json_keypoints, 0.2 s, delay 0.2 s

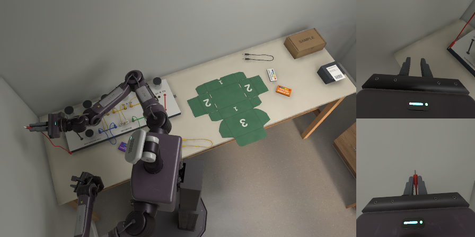R 662 -134 1321, 95 29 14, 29 -96 2, 10. L 513 22 1003, 76 -12 -64, -15 -99 0, 27. Base. Camera -99 378 2612, 6 -45 -89, -99 -14 0
{"right": {"points": [548.8, -169.5, 1303.8, 657.7, -119.8, 1320.8, 666.7, -148.9, 1321.2]}, "left": {"points": [422.1, 36.1, 1080.6, 509.5, -0.9, 1003.5, 516.6, 45.5, 1003.5]}, "base": [0.0, 0.0, 0.000]}

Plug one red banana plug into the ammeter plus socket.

{"right": {"points": [555.0, -178.4, 1315.4, 666.4, -137.3, 1335.8, 671.7, -156.6, 1335.9]}, "left": {"points": [422.4, 36.5, 1080.8, 509.8, -0.4, 1003.5, 516.8, 45.9, 1003.6]}, "base": [-0.1, 0.0, 0.000]}
